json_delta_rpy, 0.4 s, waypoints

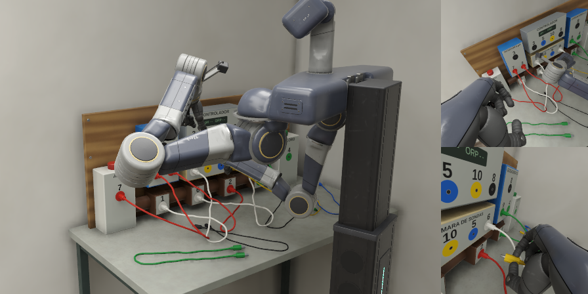R 487 -299 181, 40 -39 -83, -18 -92 35, 1, tips 17 35 106, 19 57 108, 6 45 63, -11 44 56, -22 42 51. L 342 109 429, -11 -32 -94, -91 41 -3, 13, tips 17 -27 106, 17 -67 108, 6 -43 74, -10 -40 66, -21 -39 60. Base. Camera -526 1261 769, 55 -80 -26, -82 -57 1

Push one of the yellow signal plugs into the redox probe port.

{"right": {"position": {"x": 68.5, "y": -9.5, "z": -29.0}, "rotation": {"roll": 6.7, "pitch": 0.1, "yaw": -6.2}, "grip": 0.00, "thumb": {"thumb_x": 4.5, "thumb_y": 27.1, "thumb_z": -19.6}, "index": {"index_x": 6.4, "index_y": -25.1, "index_z": -20.6}, "middle": {"middle_x": 0.0, "middle_y": 0.5, "middle_z": -0.4}, "ring": {"ring_x": -0.1, "ring_y": 0.1, "ring_z": -0.2}, "little": {"little_x": 0.5, "little_y": -0.1, "little_z": 0.2}}, "left": {"position": {"x": -0.8, "y": -0.3, "z": 0.2}, "thumb": {"thumb_x": -0.6, "thumb_y": 0.3, "thumb_z": 0.1}, "index": {"index_x": 0.0, "index_y": -0.5, "index_z": 0.1}, "middle": {"middle_x": 0.0, "middle_y": -0.6, "middle_z": -0.7}, "ring": {"ring_x": 0.0, "ring_y": 0.1, "ring_z": -0.1}, "little": {"little_x": 0.2, "little_y": 0.0, "little_z": 0.0}}, "base": {"forward": -0.1, "left": 0.0, "turn_left": 0.0}}
